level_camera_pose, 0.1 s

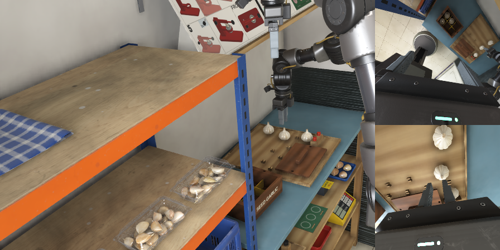R 322 850 1616, 0 100 -1, 60 1 80, 24. L 199 348 1104, 0 100 0, 17 0 99, 110. Base. Camera 1811, -6 45 89, 99 12 0
R581712654500600499560501580024 L550587526500600500517500599110 B500500500

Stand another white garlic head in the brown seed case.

R582715657500600500560500580024
